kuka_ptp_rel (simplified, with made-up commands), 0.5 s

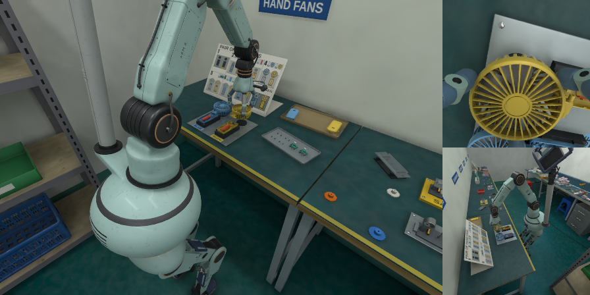R joints -8 20 109 -1 43 -156, 438 65 87, -1 0 -100, -96 27 1, 83, tips 0 -48 146, 43 25 147, -44 25 147. Torso joints 258. Base. Camera -263 -483 572, 56 54 -63, 70 -72 0

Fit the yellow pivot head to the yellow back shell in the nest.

PTP_REL {A1 0.31, A2 0.97, A3 0.91, A4 -0.08, A5 -2.30, A6 -1.23}
GRIP(68.1)
